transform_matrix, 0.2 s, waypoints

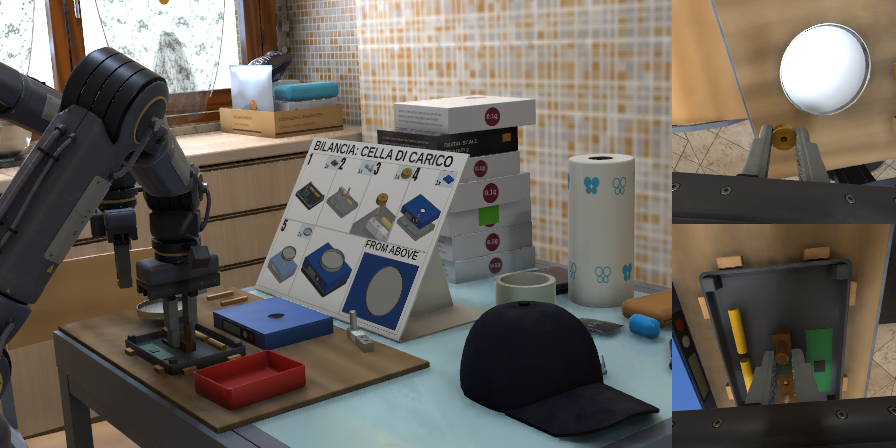R 434 5 33, 0 8 -100, -100 0 0, 15. L 445 229 77, 0 0 -100, -30 -95 0, 22. Base. Camera -140 -1242 465, 56 81 -20, 82 -58 -5
right matrix: -0.003 -1.000 -0.001 0.434 -0.997 0.003 0.078 0.005 -0.078 0.002 -0.997 0.033; gripper: 0.015
left matrix: 0.953 -0.304 -0.002 0.445 -0.304 -0.953 -0.002 0.229 -0.002 0.003 -1.000 0.077; gripper: 0.022
base: 0.000 0.000 0.000

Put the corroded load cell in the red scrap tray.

right matrix: -0.003 -1.000 -0.001 0.434 -0.998 0.003 0.064 0.005 -0.064 0.002 -0.998 0.034; gripper: 0.000
left matrix: 0.953 -0.303 -0.002 0.445 -0.303 -0.953 -0.001 0.229 -0.002 0.002 -1.000 0.077; gripper: 0.000
